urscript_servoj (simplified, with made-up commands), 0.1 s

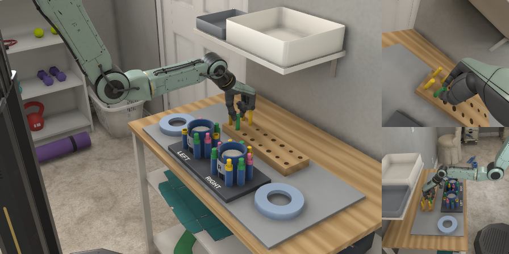R joints -16 13 81 7 -57 -11, 637 199 107, 0 0 -100, 91 42 0, 3, tips 19 41 149, 21 73 150, 8 52 89, -14 49 79. Torso joints 775. Base. Camera 259 -1115 857, 13 85 -51, 98 -17 -4
servoj([-0.2765, 0.2277, 1.4057, 0.1149, -0.9945, -0.1885])
rq_move(249)
set_thumb([0.019, 0.041, 0.149])
set_index([0.021, 0.073, 0.150])
set_middle([0.008, 0.052, 0.089])
set_ring([-0.014, 0.049, 0.079])
set_torso([0.775])
set_base([0.000, 0.000, 0.0000])

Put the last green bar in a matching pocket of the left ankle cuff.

servoj([-0.2765, 0.2281, 1.4044, 0.1149, -0.9942, -0.1885])
rq_move(255)
set_thumb([0.020, 0.047, 0.147])
set_index([0.022, 0.067, 0.148])
set_middle([0.008, 0.052, 0.087])
set_ring([-0.014, 0.049, 0.077])
set_base([0.000, 0.000, -0.0001])
